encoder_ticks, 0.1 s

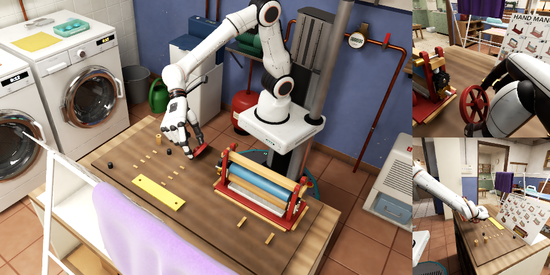R joints 17 14 111 49 72 -95, 602 81 101, -10 56 -82, 87 45 20, 55, tips 20 14 176, 21 116 178, 9 64 89, -14 60 80, -31 59 72. Torso joints 385. Base. Camera 1182 786 909, -51 -57 -64, -76 65 2
2238,2203,3311,2606,2866,962,55,20,14,176,21,116,178,9,64,89,-14,60,80,-31,59,72,385,0,0,2048

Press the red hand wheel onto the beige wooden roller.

2248,2249,3343,2694,2940,922,40,22,37,174,23,97,176,9,64,89,-15,61,79,-30,59,72,385,0,0,2048
